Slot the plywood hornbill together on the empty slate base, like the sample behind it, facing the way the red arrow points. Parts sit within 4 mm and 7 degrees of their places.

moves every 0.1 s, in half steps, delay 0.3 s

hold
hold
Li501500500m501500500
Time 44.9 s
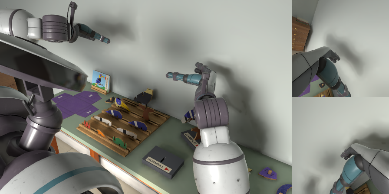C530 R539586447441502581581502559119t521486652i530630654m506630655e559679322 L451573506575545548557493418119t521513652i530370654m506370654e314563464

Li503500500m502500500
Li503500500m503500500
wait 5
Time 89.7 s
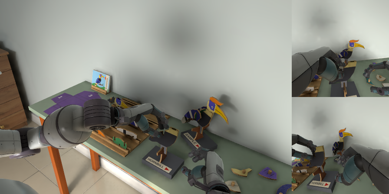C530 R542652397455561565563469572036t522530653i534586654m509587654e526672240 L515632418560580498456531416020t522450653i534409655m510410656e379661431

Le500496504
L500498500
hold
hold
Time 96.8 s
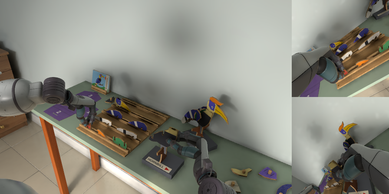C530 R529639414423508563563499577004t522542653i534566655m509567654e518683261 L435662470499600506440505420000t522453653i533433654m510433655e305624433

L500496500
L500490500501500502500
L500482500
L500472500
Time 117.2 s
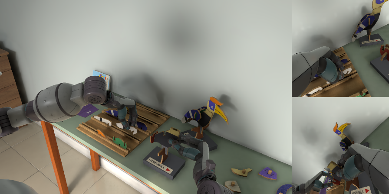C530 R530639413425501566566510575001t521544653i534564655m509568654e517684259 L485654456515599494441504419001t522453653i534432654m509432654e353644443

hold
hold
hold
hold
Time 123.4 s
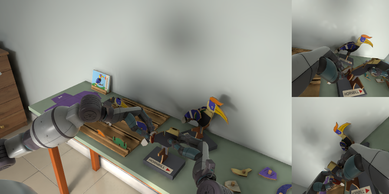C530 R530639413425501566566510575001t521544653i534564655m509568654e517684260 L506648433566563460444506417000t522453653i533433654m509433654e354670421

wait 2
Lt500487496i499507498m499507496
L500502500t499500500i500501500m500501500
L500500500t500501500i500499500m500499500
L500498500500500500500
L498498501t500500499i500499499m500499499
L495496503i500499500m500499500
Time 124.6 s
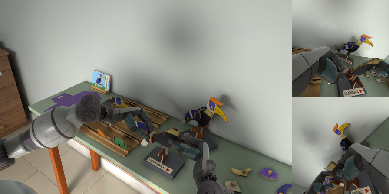C530 R530639413425501566566510575001t521544653i534564655m509568654e517684259 L506648433566563460444506417005t523456653i534430654m509431654e353670421

L467466523503500505500m500499500e476464530
L463470531508500512500
L460480538512500519500
L458490539515502524500
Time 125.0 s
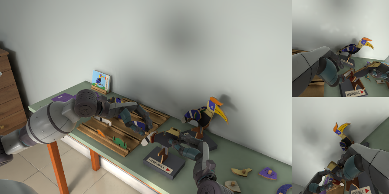C530 R530639413425501566566510575001t521544653i534564655m509568654e517684259 L501643436566564460445506417022t521464653i534422654m509421655e350667424

L458496541518502529500
L456498542520500532500
L457500544520500532500
L459502543520500532500
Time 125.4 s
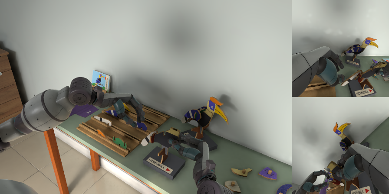C530 R530639413425501566566510575001t521544653i534564655m509568654e517684259 L493639443558574466444506418021t521463653i534421654m509421654e345657432

L458502541520500532500
L458502541520500532500
Rt502515495 L458504541519502530500
L458506541519502530500
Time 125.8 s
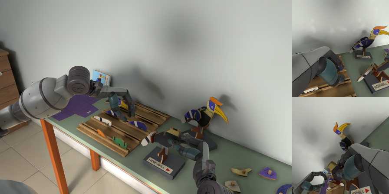C530 R530639413425501566566510575001t521544653i534564655m509568654e517684259 L483640453539590478443505418021t521463653i534421654m509421654e343646439

L455512545518500529500e486462516
L455518545515500524500
L454524544514500517500
L457532540511500514500
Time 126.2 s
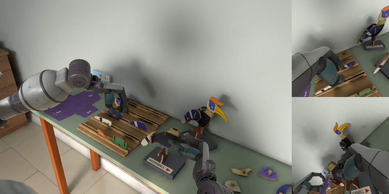C530 R530639413425501566566510575001t521544653i534564655m509568654e517684259 L473641463518598492441504419021t521463653i534421654m509421654e342637444

L465532534508500512500
L476530525505500508500
L487522513503500505500
L494514506
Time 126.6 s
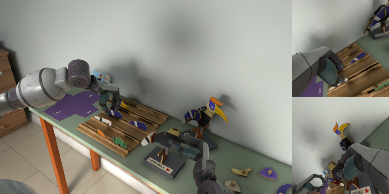C530 R530639413425501566566510575001t521544653i534564655m509568654e517684259 L462646472503600502441504420021t521463653i534421654m509421654e336633444

hold
hold
L502500499
hold
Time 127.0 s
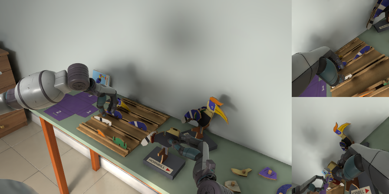C530 R530639413425501566566510575001t521544653i534564655m509568654e517684259 L459651476499600505440503420021t521463653i534421654m509421654e333633443

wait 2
L500504500
L499510498
L499520498
L499528498502500499500
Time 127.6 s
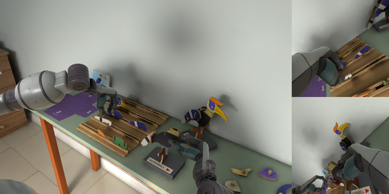C530 R530639413425501566566510575001t521544653i534564655m509568654e517684259 L459651476499600505440503420021t521463653i534421654m509421654e333633443

L499532498
L500532500
L500530500e492504495
L500524500
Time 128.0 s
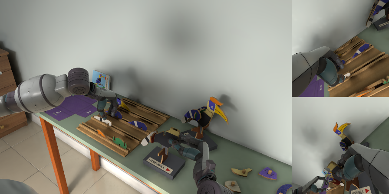C530 R530639413425501566566510575001t521544653i534564655m509568654e517684259 L459656476500600505440504420021t521463653i534421654m509421654e332634442

L498514501
L500508500
L500504500
hold
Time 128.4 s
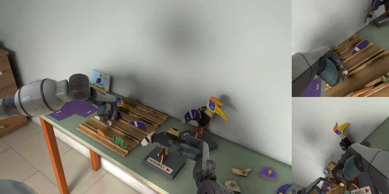C530 R530639413425501566566510575001t521544653i534564655m509568654e517684259 L459661476500600505440504420021t521463653i534421654m509421654e331636441

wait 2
Lt500497500i500502500m500503500
Lt500496500i500504500m500505500
Lt500496500m500505500
Lt500496500i500504500m500505500
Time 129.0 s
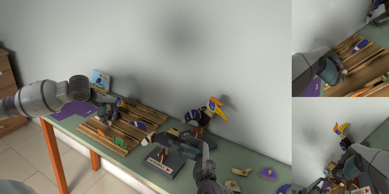C530 R530639413425501566566510575001t521544653i534564655m509568654e517684259 L459662476500600505440504420021t521463653i534421654m509421654e331636441

Lt500497500i500504500m500505500
Lt500497500i500504500m500505500
Lt500496500i500504500m500505500
Li500504500m500505500
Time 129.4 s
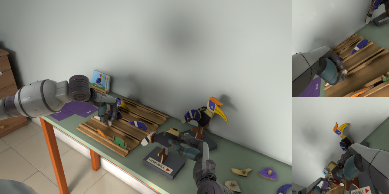C530 R530639413425501566566510575001t521544653i534564655m509568654e517684259 L459662476500600505440504420012t521458653i534425654m509427655e331636441

Lt500501500i500504500m500501500
Li500505500m500500499
Lt500496499i499501500m500503499
Lt501488497i499502499m499506498
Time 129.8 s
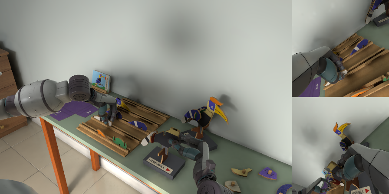C530 R530639413425501566566510575001t521544653i534564655m509568654e517684259 L459662476500600505440504420004t521455653i534430654m509432655e331636441

Lt502482494i498505497m499509496
Lt502481494i498507497m499510495
L500498500t502483494
L500496500
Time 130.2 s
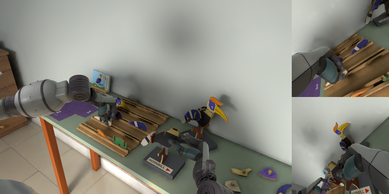C530 R530639413425501566566510575001t521544653i534564655m509568654e517684259 L459662476500600505440504420002t521455653i534432655m509433655e331636441

L500490500
L500484500
L500472500498498501500
L500462500
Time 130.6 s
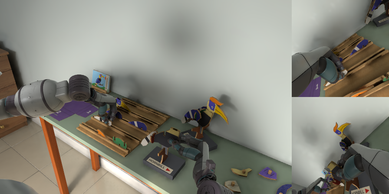C530 R530639413425501566566510575001t521544653i534564655m509568654e517684259 L459662476500600505440504420001t522454653i533432654m510433655e331636441

L502456499
L502458499
L500464500
L500476500
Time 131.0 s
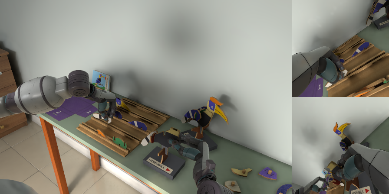C530 R530639413425501566566510575001t521544653i534564655m509568654e517684259 L459657476499600505441504419001t522454653i533432654m510433655e332634442

L500486500
hold
hold
hold
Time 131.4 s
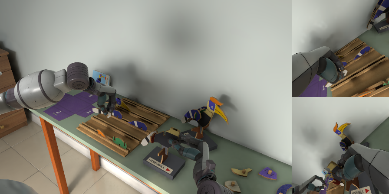C530 R530639413425501566566510575001t521544653i534564655m509568654e517684259 L459649476499600505441503419001t522454653i533432654m510433655e334632444

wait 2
L507494493498500497500
L515486483495502492500t500484495m498510495
L526474467491502487500e508502502
L535462454488500481500e517504504
L546452442485500476500e525512503
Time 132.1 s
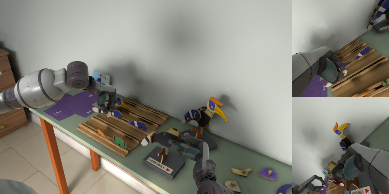C530 R530639413425501566566510575001t521544653i534564655m509568654e517684259 L459648476499600504441503419001t522454653i533432654m510433655e334632444

L553450435481502474500
L557454433481504474500
L558460432481502474500
L561470435482502471500
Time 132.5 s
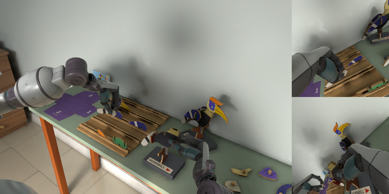C530 R530639413425501566566510575001t521544653i534564655m509568654e517684259 L467640465513599496441504419001t521454653i533432654m509433655e338634444

L562478434482502471500
L565484435480502472500e539544482
L566488436480502472500
L565494439483502473500
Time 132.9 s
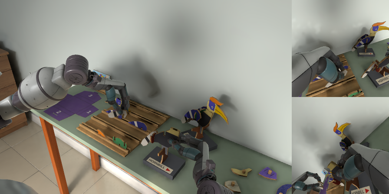C530 R530639413425501566566510575001t521544653i534564655m509568654e517684259 L480631451532593482440505420001t521454653i533432654m509433655e346640443

L560500442485502476500
L551506450488502481500
L543514460492502488500
L532520472
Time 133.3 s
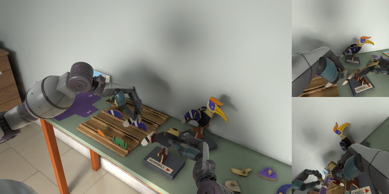C530 R530639413425501566566510575001t521544653i534564655m509568654e517684259 L495628436549582469440506420001t521454653i533432654m509433655e356650439

L521522484
L510518494
L503510498
L502504499
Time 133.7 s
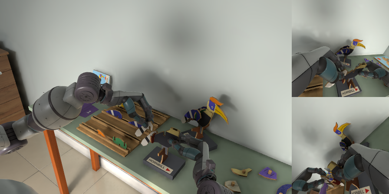C530 R530639413425501566566510575001t521544653i534564655m509568654e517684259 L505630427556575464440507420001t521454653i533432654m509433655e363658434

L500502500499500498500
hold
L500500500
hold
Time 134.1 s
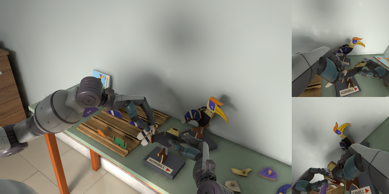C530 R530639413425501566566510575001t521544653i534564655m509568654e517684259 L506633426556575464440507420001t521454653i533432654m509433655e364659433

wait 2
L500502500t501477491i499511496m499514493
L500504500t501475490i498512495m499515492
L500508500502500499500t501474490
L500512500m497516492
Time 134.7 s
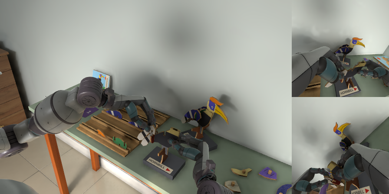C530 R530639413425501566566510575001t521544653i534564655m509568654e517684259 L506633426556574464440507420001t521454653i533432654m509433655e364660432

L499512498
L500512500
L500512500
L500512500
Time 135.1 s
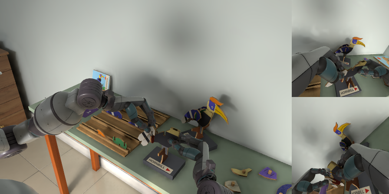C530 R530639413425501566566510575001t521544653i534564655m509568654e517684259 L506634426557574464440507420000t521454653i533433654m510434655e363661432

L500514500e493500500
L500516500
L500514500
L502512499
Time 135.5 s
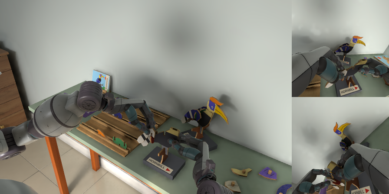C530 R530639413425501566566510575001t521544653i534564655m509568654e517684259 L506636426557574464440508420000t520454653i533433654m506434655e362662431

hold
hold
L501504502
hold
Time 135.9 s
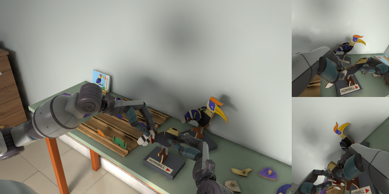C530 R530639413425501566566510575001t521544653i534564655m509568654e517684260 L506638426557574464440508420000t520454653i533433654m506434655e360662430

hold
hold
L500504500t500487496i499506498m501508496
Lt501500500i500501500m500501500
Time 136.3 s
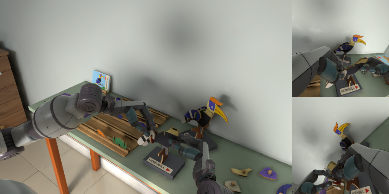C530 R530639413425501566566510575001t521544653i534564655m509568654e517684259 L506638426557574464440508420000t520454653i533433654m506434655e361662430

L499502498t500501500i500499500m500499500
hold
L499500498t499500500i500499500m500499500
L497498499i500499500m499499500
L494494502t499503499i500496499m499496499
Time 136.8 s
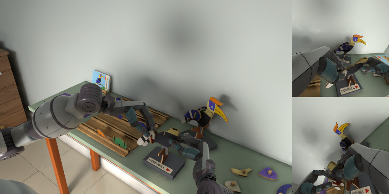C530 R530639413425501566566510575001t521544653i534564655m509568654e517684259 L506638426557574464440508420004t521456653i533431655m506433655e360662430

L492488503501500502500t500503499
L497482499505498508500m500498500
L504478495509496518500t501500500m500498500
L511476488512496526500i500499501m502497501
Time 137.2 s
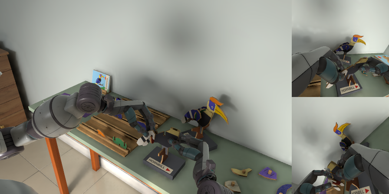C530 R530639413425501566566510575001t521544653i534564655m509568654e517684259 L505638426557574464440508420008t520458653i533428654m505430654e360662431

L515474486514496529500m502497500
L514478489513496525500m503498500
L509484492509498518500
hold
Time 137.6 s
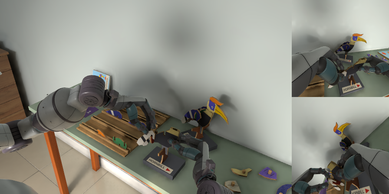C530 R530639413425501566566510575001t521544653i534564655m509568654e517684259 L505634425549582470441505419011t521459653i533426654m506428655e368656436

L502496499500500504500m501500500
L500500500
hold
hold
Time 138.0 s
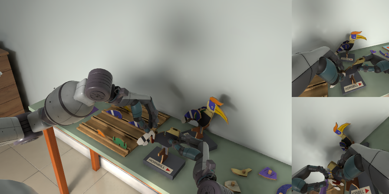C530 R530639413425501566566510575001t521544653i534564655m509568654e517684259 L507631424538589477442503419012t521458653i533426654m508426655e379649440

hold
Lt500498500i501503500m500504500
Lt500496500i501505500m500505500
Li500505500m500505500
Lt500497501i500505500m500505500
Lt500497501i500505500m500505500
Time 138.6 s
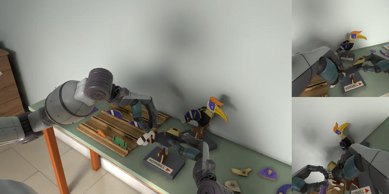C530 R530639413425501566566510575001t521544653i534564655m509568654e517684259 L507631423537590476442503419011t521458653i533427655m509427655e379649441

Lt500496500i500504500
Lt500496500i500501500m500501500
L500502500500498500500t501494498i499503499m500503499
L500506500502498499500t501489496i498506498m499506497
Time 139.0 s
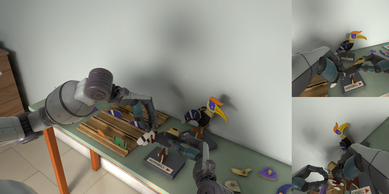C530 R530639413425501566566510575001t521544653i534564655m509568654e517684259 L507631424537590476442503419000t521454654i534433655m509434655e379649441

L501510497t502484494i498509497m499508496
L501512497503500501500t501491497i499505498m499505498
L502512499503502501500t500499500i500501500m500501500
L502516499
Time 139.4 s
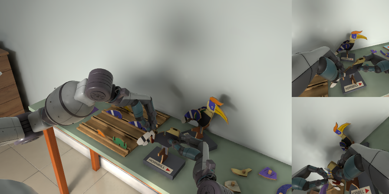C530 R530639413425501566566510575001t521544653i534564655m509568654e517684259 L507631424538590477443503418000t522449653i533436654m509436654e379650440

L500520500m500499500
L500520500
L500520500
L502520499m500501500e489504498
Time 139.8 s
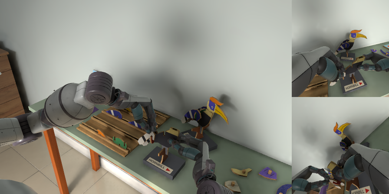C530 R530639413425501566566510575001t521544653i534564655m509568654e517684260 L507634423537590478442504419000t521450653i534437655m509438654e378650440

L502516499
L500512500
hold
hold
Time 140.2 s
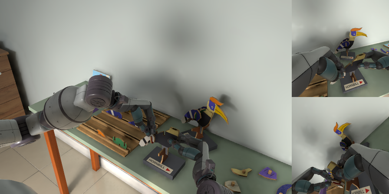C530 R530639413425502566566510575001t521544653i534564655m509568654e517684260 L507637423538590478442504419000t521450653i534437655m509437653e376652439

hold
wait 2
L500498500
L497494502500500500500
L496490505m500500499
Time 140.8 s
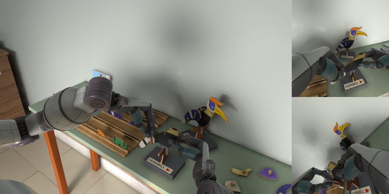C530 R530639413425501566566510575001t522544653i534564655m509568654e517684259 L506638423538590478442504419000t521450653i534437655m509437654e375652439

L495490503m500501500
L497492502m500501500
Lm500501500
hold
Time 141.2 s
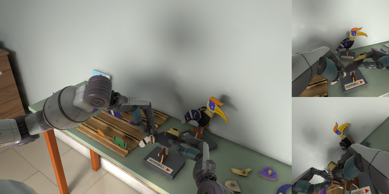C530 R530639413425501566566510575001t521544653i534564655m509568654e517684259 L506636424538590478442504419000t521450653i534437655m509437654e375651439

hold
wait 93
L496506505
L492510510
L485516514
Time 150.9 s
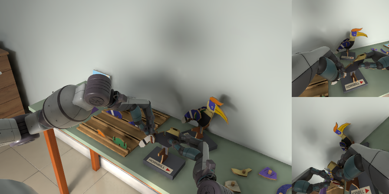C530 R530639413425501566566510575001t521544653i534564655m509568654e517684259 L506635424538590478442504419000t521450653i534437655m509437654e375651439

L481520519
L480524520
L480524520
L483522518
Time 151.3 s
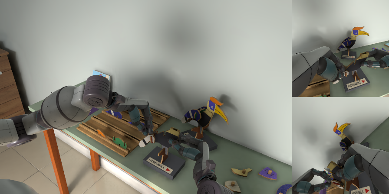C530 R530639413425501566566510575001t521544653i534564655m509568654e517684259 L503638426537590478442504419000t521450653i534437655m509437654e372652439

L485520517502500499500
L492516510
L501510502
L505508497
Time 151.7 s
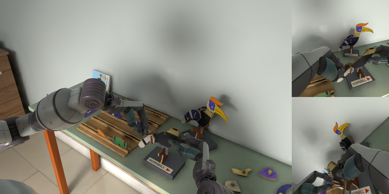C530 R530639413425501566566510575001t521544653i534564655m509568654e517684259 L499643430538590478442505419000t521450653i534437655m509437654e365653438

L504506495
Rt500515495m500494497 L502504496
L500502496
L498500497
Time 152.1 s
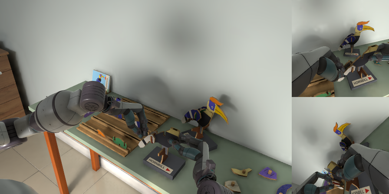C530 R530639413425501566566510575001t521544653i534564655m509568654e517684259 L499645430538590479442505419000t521450653i534437655m509437654e363654437

L497498499
L497496502
L495496503
hold
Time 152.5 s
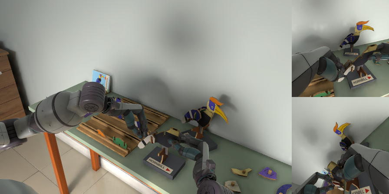C530 R530639413425501566566510575001t521544653i534564655m509567654e517684259 L499645430538590479442505419000t521450653i534437655m509437654e363654437

hold
hold
hold
hold
